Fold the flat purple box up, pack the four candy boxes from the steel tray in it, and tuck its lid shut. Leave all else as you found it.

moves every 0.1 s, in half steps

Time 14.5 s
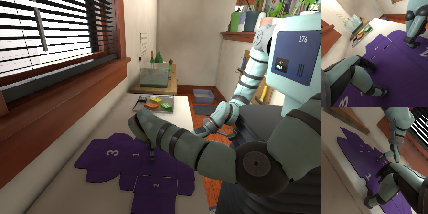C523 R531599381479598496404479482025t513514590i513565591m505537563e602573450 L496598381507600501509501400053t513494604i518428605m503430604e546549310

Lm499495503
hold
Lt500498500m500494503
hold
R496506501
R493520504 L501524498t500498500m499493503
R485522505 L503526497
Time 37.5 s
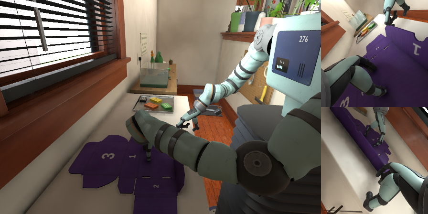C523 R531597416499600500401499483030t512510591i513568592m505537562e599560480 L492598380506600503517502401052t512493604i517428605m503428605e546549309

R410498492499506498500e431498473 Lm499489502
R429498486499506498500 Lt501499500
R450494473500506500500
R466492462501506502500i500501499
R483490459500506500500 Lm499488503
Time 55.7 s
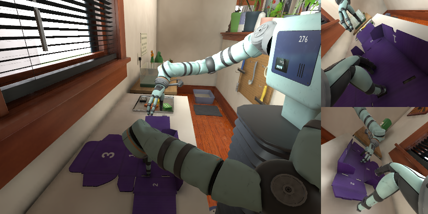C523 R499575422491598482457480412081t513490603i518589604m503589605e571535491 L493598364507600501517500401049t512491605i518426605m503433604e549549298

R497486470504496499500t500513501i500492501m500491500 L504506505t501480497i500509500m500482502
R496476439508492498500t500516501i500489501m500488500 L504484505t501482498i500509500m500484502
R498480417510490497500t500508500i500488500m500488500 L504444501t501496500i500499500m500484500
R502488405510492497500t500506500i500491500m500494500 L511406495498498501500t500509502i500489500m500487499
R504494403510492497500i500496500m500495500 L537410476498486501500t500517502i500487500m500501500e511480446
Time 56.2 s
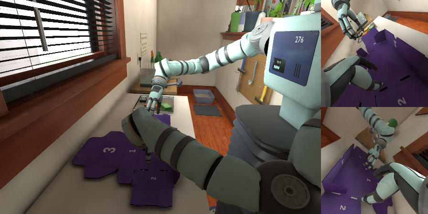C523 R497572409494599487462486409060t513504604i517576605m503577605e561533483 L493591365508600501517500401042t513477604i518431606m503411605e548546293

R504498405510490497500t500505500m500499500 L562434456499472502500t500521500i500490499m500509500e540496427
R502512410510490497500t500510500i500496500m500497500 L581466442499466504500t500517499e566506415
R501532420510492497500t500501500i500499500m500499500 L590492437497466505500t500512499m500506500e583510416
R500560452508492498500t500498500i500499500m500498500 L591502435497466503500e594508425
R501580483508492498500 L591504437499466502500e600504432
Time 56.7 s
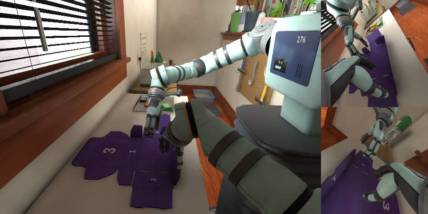C523 R497579385499600497470496405050t513510604i517572605m503573605e550536465 L514579349502600501546500411070t513501605i518419605m504418605e567547271

R503590497506492498500 L594504438497466503500e608498438
R502588501504496499500 L589504442497470503500e606494449
R503564503502498499500 L554500465499482502500
R502540501 L519500488
R501526502
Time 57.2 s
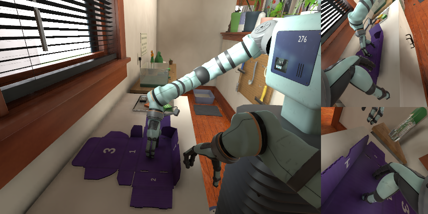C523 R498598384500600500474500403052t513507604i518571605m503571605e553543457 L531580337499600500563501423070t513502605i518419605m504419605e588546260

R501526504
R501528504t499500500
hold
Rt499501501i500502500m500503501
Rt500502501i501503500
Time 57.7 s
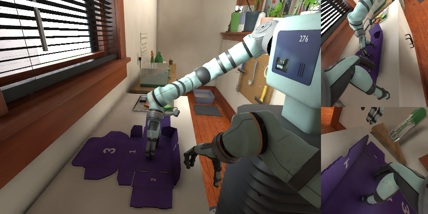C523 R498598383500600499474499403052t513505604i517570605m503570605e552543457 L532580338499600500563500423070t513502605i518419605m504419605e588546261

L498500501
Ri501504500m500504501
Rt499503500m500505501 Lm500501500
Lt500502500i498498500m500512498
Ri500505501m500505502 Lt500505500i497495500m500534485
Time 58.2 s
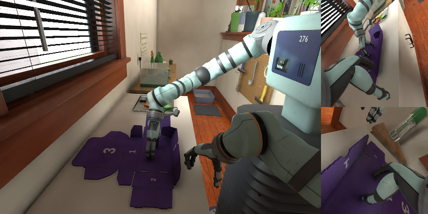C523 R498598384500600500474500403053t513506604i518571605m504571604e552543457 L532580338499600500563500423069t513503605i517418605m504426604e588546261

R502528506t499503501m500505502 Lt500507499i495493499m501539470
Lt500506499i496494499m502531461
Rm500506501
Rt498503501i500505500 Lt500502499
Rm500506501 Lm500501495
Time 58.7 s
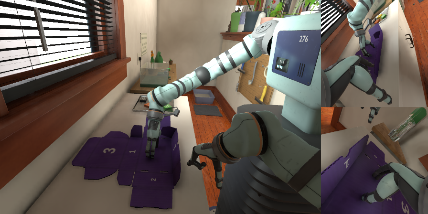C523 R498598384500600500474500403052t513507605i518571606m504571605e552543457 L532580338499600500563500423059t513510603i513412604m505463564e588546261

hold
Rt499501500i500502500m500502501
Rt500507500i500497500m500498500
Rt500514498i500492499m500495499
Rt501519498i500489499m500494499
Rt500517498i500491499m500496499
Rt500514499i500494500m500500501
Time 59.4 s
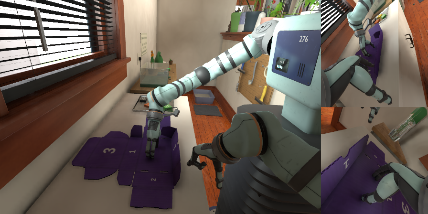C523 R498598384500600500474500403050t513506605i518570605m504567604e552543457 L532580337499600500563500423060t513510603i513412604m505463562e588546261

Rt500510500i500496500m500502501
Rt500508500i500497500m500503501
Rt500506500i500498500
Rt500505500i500499500
Rm500504501
Rt500504501
Rt500503501i500500501
hold
hold
Rm500504501
Rt500502500
Ri500501500
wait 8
L502516506499490498500t500497501i500502500
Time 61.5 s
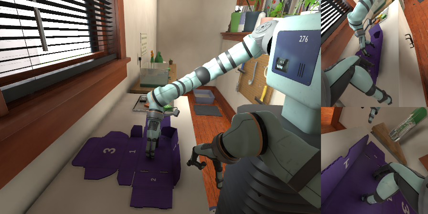C523 R498598384500600500474500403051t513505604i518570605m504568604e552543457 L532580337499600500563500423060t513510603i513412604m505463562e588546261

L507532510499480498500t500491500i500507501
L510538514500478500500t500486495i500512494
L510540514500478500500t500485488i500510490
L506538513500478500500t500488487i500507488
L500538513500478500500t500496493i500504490
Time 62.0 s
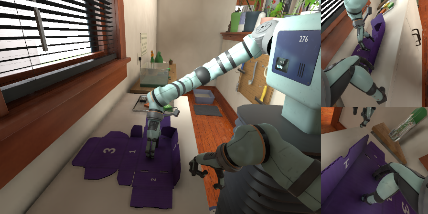C523 R498598384500600500474500403051t513505604i518570605m504568604e552543457 L534591340500600500577500437034t512493594i513428597m505463562e596555268

L490536514500480500500t501497496i500503494
L479530513500480500500t500499500i500500501
L464518511499482498500t500495499i500503501m500500499
L450506509500484500500t500499500i500500499m501500500
L442500507500486500500t500497501i501506497m500500499
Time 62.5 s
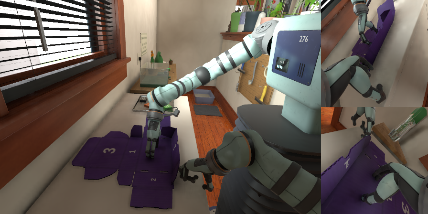C523 R498598384500600500474500403051t513505604i518571605m504568604e552543457 L528597343500600500587500452028t513489592i513432594m505463562e596562277

L442500507500484500500t500494500i501508496m500500497
L441498512500478500500t501490499i502511496
L443496519498474501500t500503498i499495500m500500501
L454494535498472501500t500506499i499491502
L468492547500472500500i498488502
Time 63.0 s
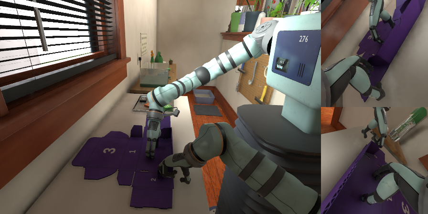C523 R498598384500600500474500403051t513505604i518571605m504568604e552543457 L513597348500600500596500471025t513487591i513435591m505464561e587567290

L486488550500472500500i499492501
L501488546500474500500i499495500
L508492541500484500500
L509496537t500498500i500503500
L506498525i501504500
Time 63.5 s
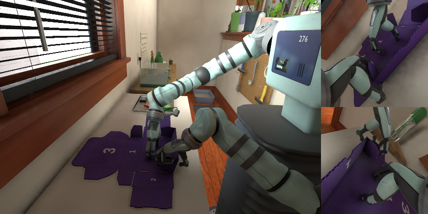C523 R498598384500600500474500403051t513506604i518571605m504568604e552543456 L513594360500600501599500489032t513490591i512427592m505463562e586572307

L500500515t500495499i501508499m500500499
L499500509t501492499i502510498m500500497e492498500
L499500509t501492499i501509498e488498495
L499500509t501491498i501509498m500500497e489498499
L499500511t501492498m500500497e495500504
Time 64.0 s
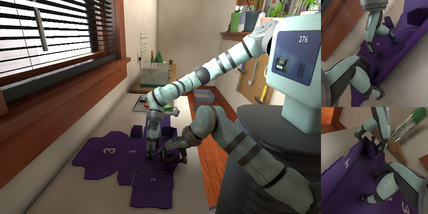C523 R498598384500600500474500403051t513506604i518571605m504568604e552543457 L514595363500600500599500488018t513482590i514439590m505463559e585572308

L497500511t501494499i500503500
L497500511t501495499i500501500m500500497
L497498511e493498504
L497500509t502490497i501507498m500500498e487496498
Lt502490497i501508498m500500498e491498497
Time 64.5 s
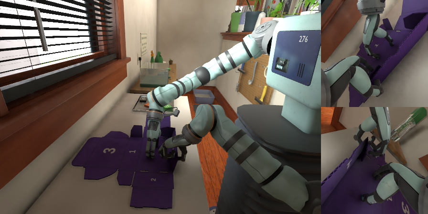C523 R498598384500600500474500403051t513506604i518571605m504568604e552543457 L514595365500600501599500488013t513478589i514443589m505463556e583571308

Lt502490497m500500498
Lt502491498i501505500m500500498
Lt501493499i500502501m500500498
L496500501t501492498i500502501m500500498
Lt502492497i500502500
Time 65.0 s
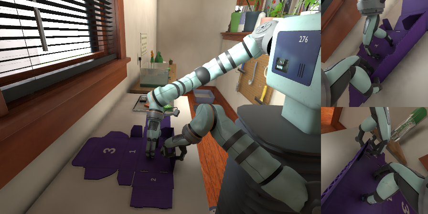C523 R498598384500600500474500403051t513506604i518571605m504568604e552543457 L514594366500600501599500488003t514472590i516451589m505462554e583571308

Lt502490496i501505499
Lt502492497i500503500m500501499
Lt502490496i500503499
Lt502489495
hold
Lt501492497
L493502496t500497499i500501500m500501500
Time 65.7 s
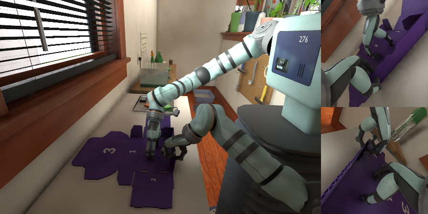C523 R498598384500600500474500403051t513506604i518571605m504568604e552543457 L514594366500600501599500488001t514471590i516454589m505461553e583571308

L491502492t500501500i500499500m500500501
L492502488t500502500i500498500m500500501
L491502484t500502500i500497500
L493500485t499502499i499497500
L493500485t499505500i499493501m500501501
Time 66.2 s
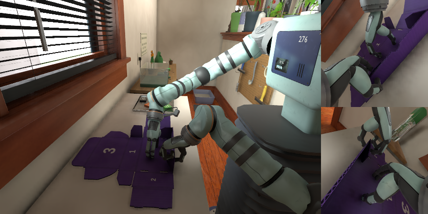C523 R498598384500600500474500403051t513506604i518571605m504569604e552543457 L513594363500600500599500488006t514475591i516451589m505461553e583571306

L492500486t498512499i497485501m500500502
L493500485i498483501m500501505
L494500473t499511499i499490501m500500506
L493498462t501504500i500498501
L494498475t501500501i500500501m500501505
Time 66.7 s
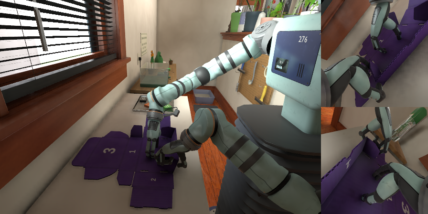C523 R498598384500600500474500403051t513506604i518571605m504569604e552543457 L512594357500600501599500488026t513488590i514435591m505462559e584570302

Lt500496500i500504500m500501502
L498500499t500499500i500501500m500501502
Lt500499500i500502500
Lt501495499i501505499m500500499
Lt500501500i500501500m500500501
